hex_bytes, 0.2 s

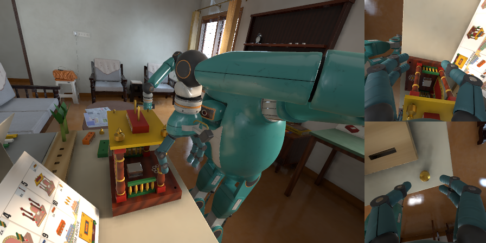R -185 473 1055, 0 100 0, -14 0 99, 57, tips 0 -38 146, 12 37 147, -12 36 147. L 25 265 356, 0 100 1, -84 0 -54, 66, tips 0 42 145, 12 -41 147, -12 -41 147. Base. Camera 539, 5 38 92, 99 -12 0

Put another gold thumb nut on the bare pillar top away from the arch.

80B7E689C8008008009D58008408008007BC7FF8007BC7FF800800800800800800796800800800800800800800800800800800800
